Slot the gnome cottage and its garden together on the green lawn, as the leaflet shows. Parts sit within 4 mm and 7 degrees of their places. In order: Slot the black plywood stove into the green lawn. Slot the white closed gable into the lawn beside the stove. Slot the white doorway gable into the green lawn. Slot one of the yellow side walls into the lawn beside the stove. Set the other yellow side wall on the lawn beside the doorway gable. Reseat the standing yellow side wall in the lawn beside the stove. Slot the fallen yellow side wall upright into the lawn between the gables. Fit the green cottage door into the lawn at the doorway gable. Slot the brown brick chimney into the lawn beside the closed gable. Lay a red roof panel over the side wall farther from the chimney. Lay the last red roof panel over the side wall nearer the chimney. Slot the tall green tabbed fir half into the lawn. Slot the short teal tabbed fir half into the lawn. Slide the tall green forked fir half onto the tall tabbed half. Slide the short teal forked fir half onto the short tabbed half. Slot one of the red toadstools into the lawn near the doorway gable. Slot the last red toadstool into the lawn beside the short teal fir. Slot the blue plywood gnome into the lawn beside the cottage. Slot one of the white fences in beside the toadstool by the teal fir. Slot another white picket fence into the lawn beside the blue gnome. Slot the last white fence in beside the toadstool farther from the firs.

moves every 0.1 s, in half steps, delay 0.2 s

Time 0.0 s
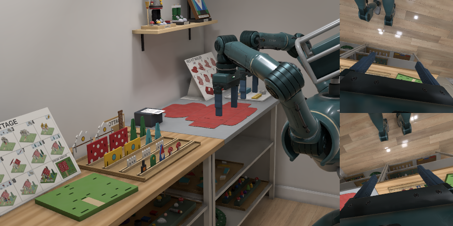C515 R571601688500600500449500414110e628561733 L541598617500600500449500414110e572561551

hold
R500496500 L500496500
R500486500e500486500 L500486500e500486500
R500472500e500470500 L500472500e500470500
R500458500e500458500 L500458500e500458500
R500450500e500456498 L500450500e502454502
R500446500e500456498 L500446500e502454502
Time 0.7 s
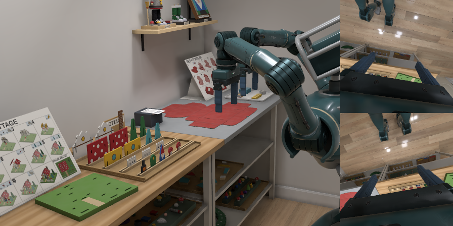C515 R571596688500600500449500414110e628555733 L541592617500600500449500414110e572556551

R500452500e500456498 L500452500e500456500
R500458500e500456500 L500458500e500458500
R500458500e500458500 L500460500e500458500
R500458500e500458500 L500458500e500458500
R500458500e500458500 L500456500e500458500
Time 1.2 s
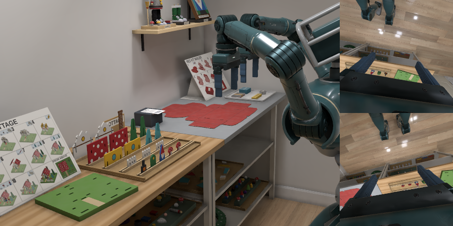C515 R571583688500600500449499414110e628544733 L541580617500600500449500414110e572544551

R500460500e500458500 L500458500e500458500
R500462500e500460502 L500462500e500460500
R500460500e500460502 L500462500e500460500
R500460500e500460500 L500462500e500460500
R500460500e500460500 L500460500e500460500
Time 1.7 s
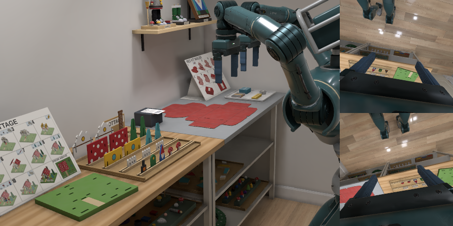C515 R571573688500600500449499414110e628533733 L541569617500600500449500414110e572534551

R500466500e500460502 L500466500e498460498
R500478500e499466504 L500478500e497468495
L500492500
hold
hold
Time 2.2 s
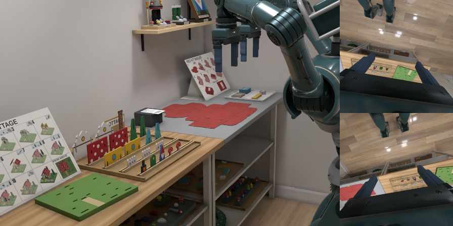C515 R571566688500600500449500414110e628525734 L541562617500600500449500414110e572525551

hold
hold
R503498525500502500500
R507498556500506500500
R508500585500514500500
R509500602500522500500e541516543
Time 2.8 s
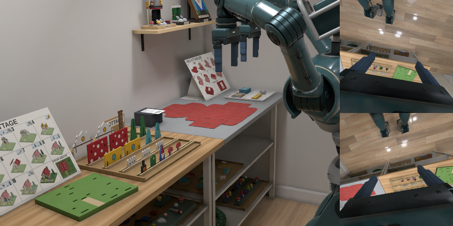C515 R571566689500600500448500414110e629525735 L541562617500600500449500414110e572525551

R510500606500526500500e545516541
R516498605500526500500e545518539
R527498603502526500500e550520538
R537498601502526500500e556520537
R549498593500526500500e562520537
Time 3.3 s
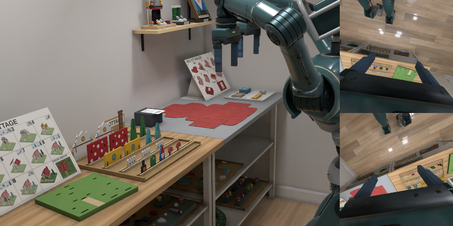C515 R575566717499600499432499427110e642531748 L541562617500600500449500414110e572526551

R560498589500528500500e567522533
R570500581502528498500e574526531
R577500574502526498500e576530527
R583498565500526500500e577534523
R584498561500524500500e576536519
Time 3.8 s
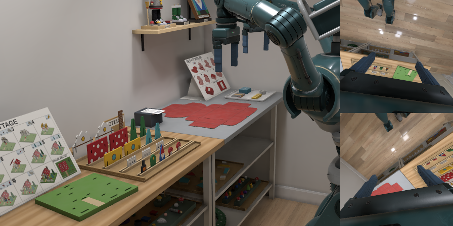C515 R590566740499600500416499445110e660538756 L541562617500600500449500414110e572525551

R571498553500518498500
R553500541
R528500522500504498500
hold
R500498500502500500500
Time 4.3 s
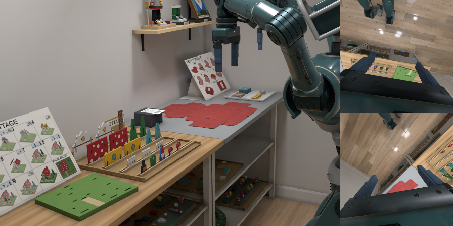C515 R607566753499600499409499459110e674545760 L541562617500600500449500414110e572525551

hold
hold
L498500498500498500500
L494504489500492500500
L490510478500482500500
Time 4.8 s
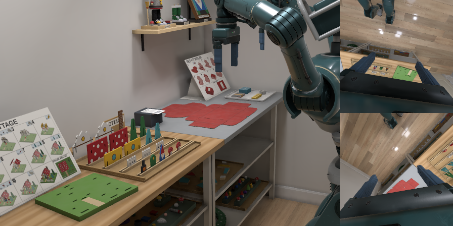C515 R608566754499600500409499459110e674545760 L541562617500600500449500414110e572525551

R500500500 L486516467500472500500
L482524458500464500500
L477532449498456498500
L479540441499450496500
L480548437499444496500
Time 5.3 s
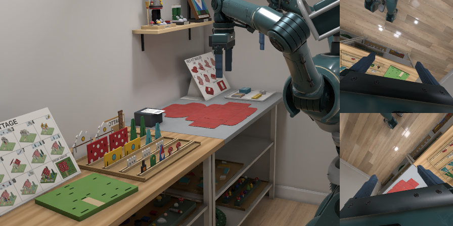C515 R608566754499600500409499459110e674545760 L537567608500600500474500403110e573530544

L482558435497438495500e499554455
L486570436495434493500e495564454
L489580441494434491500e492570458
L495590450494434491500e491574464
L501594462492434490500e488576469
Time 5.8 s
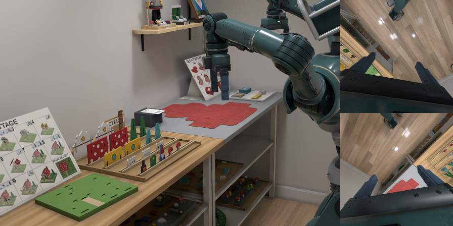C515 R608566754499600500409499459110e674545760 L533583591507600499529497404110e572545533

L507600475490436488500e480582476
L512602488486440487500e475584483
L516602503483444491500e466584495
L521596516483450493500e463586503
L525590529482454497500e459580510
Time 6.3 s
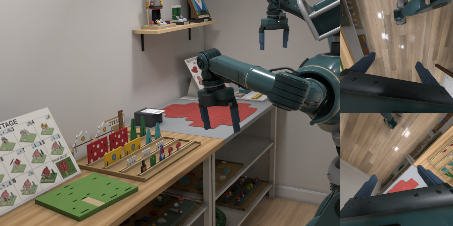C515 R608566754499600500409499459110e674545760 L535609586518598496575484436110e567567527

L527582538482460500500
L528574544481464502500e452568529
L529566548482468507500e450562535
L527556550484472511500e451548543
L525546548483476513500e453538544
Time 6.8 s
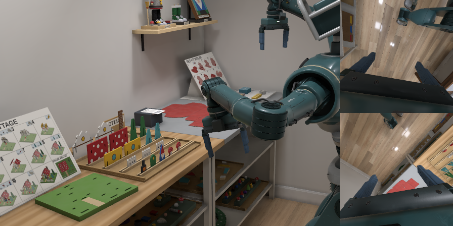C515 R608566754499600500409499459110e674545760 L541629594521597488591476466110e558583531

L526538544485478515500e457534545
L525532539489482516500e461522543
L521526537491486517500e463516542
L516518532493488517500e468512541
L515514525495488517500e475512536
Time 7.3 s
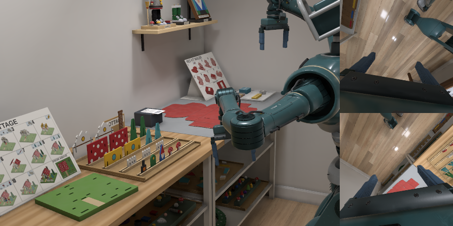C515 R608566754499600500409500459110e674545760 L548641607510597477599487489110e544593545

L513512519497490516500e480504529
L509508516498494512500e483502525
L506504511498496508500e488500520
L505502507e494502511
L502502502500498502500e497500506
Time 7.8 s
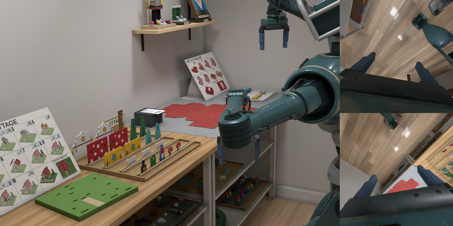C515 R608566754499600500409499459110e674545760 L550643612500597474600499496110e539595552

hold
hold
hold
B501501499
B505504495
L500500500 B512508488
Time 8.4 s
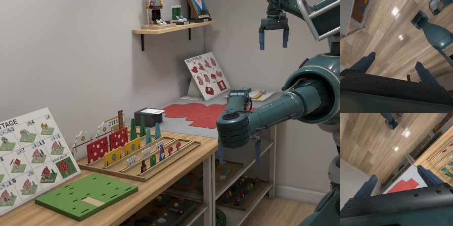C515 R608566754499600500409499459110e674545760 L550643612499597474600500497110e538595553

B520514480
B528519473
B535524466
B540528461
B545531456
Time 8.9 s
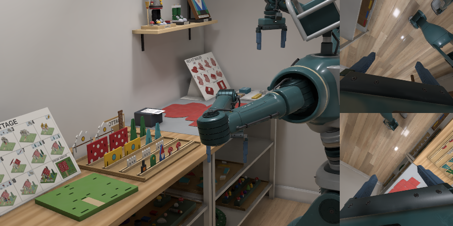C515 R604566755499600500406499465110e671545758 L538643617498597474600500491110e525595558

B549533452
B552535449
B553536447
B553535448
B552534449
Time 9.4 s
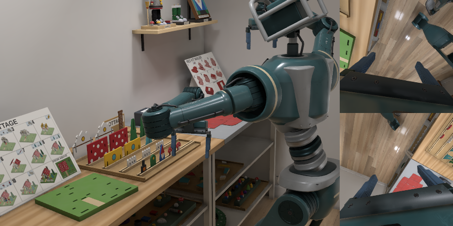C515 R594566760499600500401499483110e659545749 L503643637493597475596500472110e476595583

B549532453
B546531455
B540527461
B534524466
B527519473
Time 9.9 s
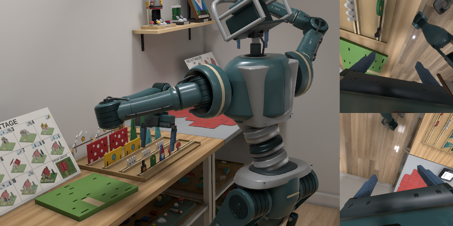C515 R585566766500600500400500500110e648545745 L475644661489597476590500457110e440595612

B520514480
B512509487
hold
hold
hold
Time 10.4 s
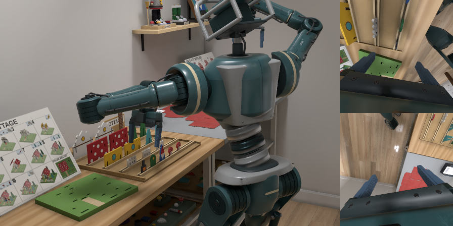C515 R582566769500600500400500507110e644545744 L465644671487597477587500451110e427595624

hold
hold
hold
hold
L502530509
L503560517500498500460
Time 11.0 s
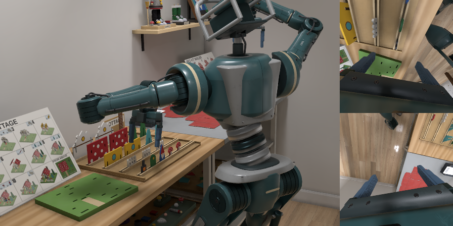C515 R583566769500600501400499507110e644545743 L466643670487597477587500451110e427595624

L501572515500498500460
L499560506500498500460
L500536502500500500460
L500512500502500500460
L500500500502500500460
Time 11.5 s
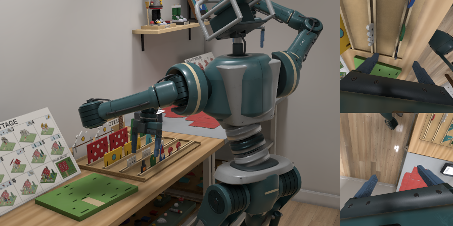C515 R582566769500600501400499507110e644545743 L466656673487596477588500452089e428600626

L500500500500500500460
L500500500500500500463
hold
hold
hold
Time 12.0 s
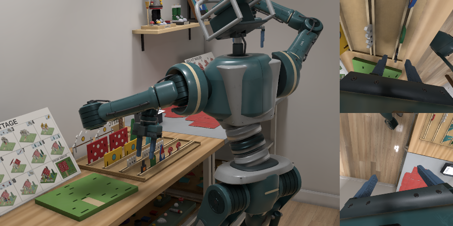C515 R582566769500600501400499507110e644545743 L466658673487597477588500452039e428601625

hold
L497522495
L494542491498502498500
L494546489
L494538491500500500500
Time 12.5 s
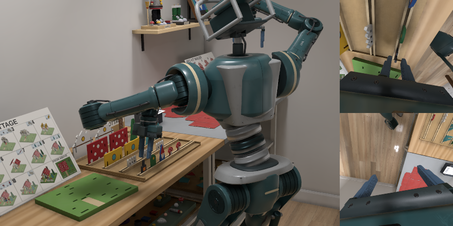C515 R583566769499600500400499507110e644545743 L465661672487596477588500452025e429602624

L497530493
L497520495
L498510498
hold
hold
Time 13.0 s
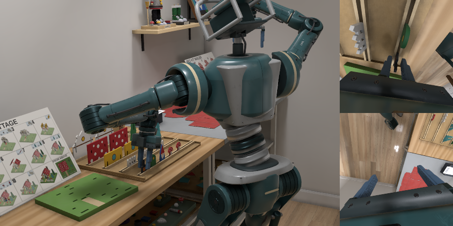C515 R582566769500600501400499507110e644545743 L464669670488596477587499452025e429604622

L500500500500500500475
hold
hold
hold
hold
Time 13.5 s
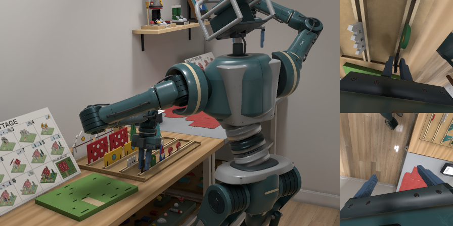C515 R582566769500600501400499507110e644545743 L464669670488596477587499452009e429604622

hold
L500496500
L498476500
L493456497
L473452482
L450460464498502498500
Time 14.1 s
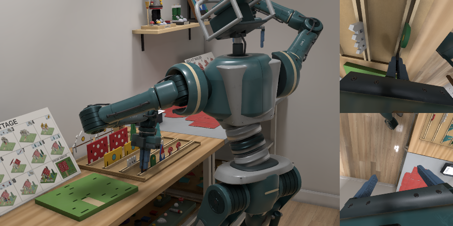C515 R582566769500600501400500507110e644545743 L464666670488596477587499452006e429602621

L430470450497504495500
L417478443497506495500
L412484440497506495500
L411488436495506495500
L411492436495506495500
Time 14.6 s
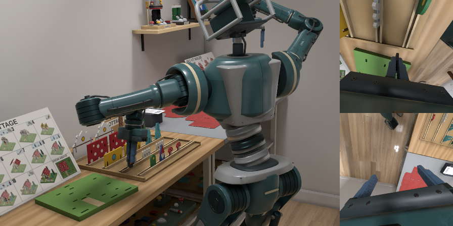C515 R582566769499600500400499507110e644545743 L448657659490597476586496449006e432588600

L408494437495508495500
L410498438495508495500
L412502438497506495500
L412506438497506495500
L411508436495506495500e511492484
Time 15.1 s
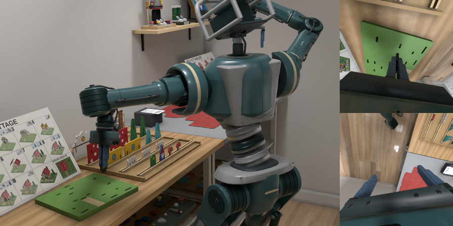C515 R582566769499600500400499507110e644545743 L425655642494596473582489444006e439578586

L414516438495506495500e506502491
L423524446496506497500
L448532463
L473536482
L491526494
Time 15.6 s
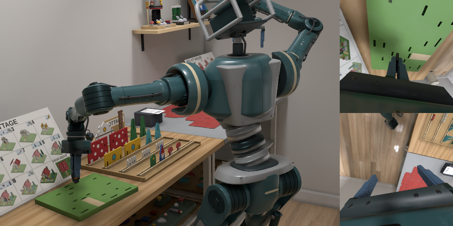C515 R582566769499600501400499507110e644545743 L403659626497595470579484441006e441577585

L498510498500500500500
L500500500
hold
L500500502
L502506502
L504512501
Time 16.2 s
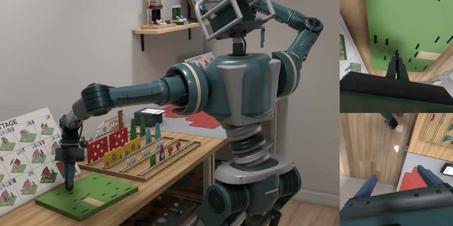C515 R582566769500600501400499507110e644545743 L401663625496595470579484441006e440578586

L504514501
L504514501
hold
L500504500
L497502504
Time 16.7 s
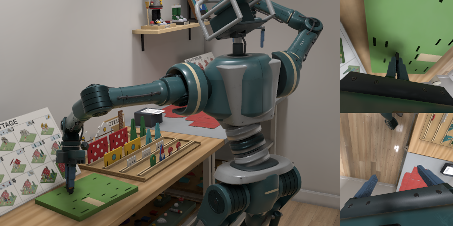C515 R582566769500600501400499507110e644545743 L402666625497595470579484441006e439579586

hold
L495500505502500500500
hold
L496502501504500503500
L498504500507500507500
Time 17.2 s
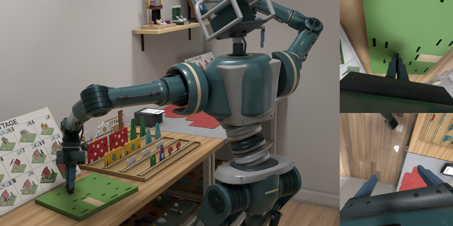C515 R582566769500600501400499507110e644545743 L402666625497595470579484441006e439579587

L500506500510500512500
L502508500510500512500
L502514500512500512500
L502518498510500512500
L502518498507500507500
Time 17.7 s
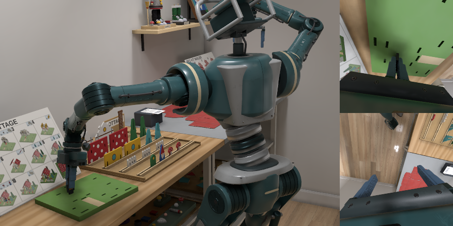C515 R583566769499600501400499507110e644545743 L402666625490596475580493441006e442576583

L502518500504500503500
hold
hold
L498506502496500491500
L497498504489500484500
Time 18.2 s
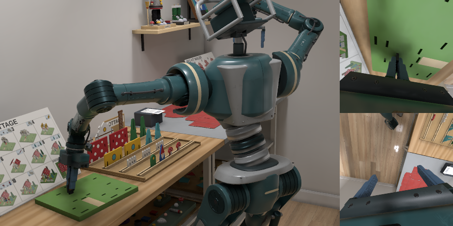C515 R583566769499600501400499507110e644545743 L402667625484596479581500441006e443575582

L497496504484500477500
L498496502484500477500
L500500502487500481500
L500506502490500488500
hold
